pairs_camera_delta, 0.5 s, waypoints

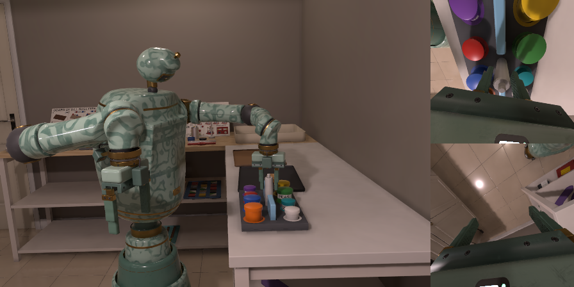R -185 161 790, 5 98 18, 36 -18 92, 110. L 190 150 1274, 5 98 20, 96 1 -29, 38. Base. Camera 490, -4 -98 -19

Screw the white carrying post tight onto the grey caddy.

R: position x=+0 y=+0 z=+0 | L: position x=+1 y=-1 z=+1 rotation rx=-3.1 ry=-59.8 rz=-12.1
